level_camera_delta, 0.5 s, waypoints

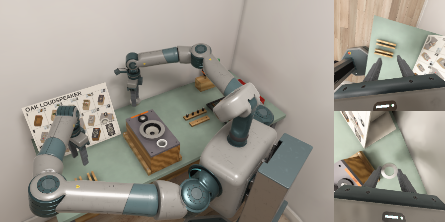R -156 1053 1230, -1 100 1, 12 -1 99, 59. L -355 1003 780, 0 100 0, -80 0 60, 56. Base. Camera 1990, 1 68 74, 100 -2 0

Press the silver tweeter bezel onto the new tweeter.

R535428406499527499490 L500500500500500500500 B500500500
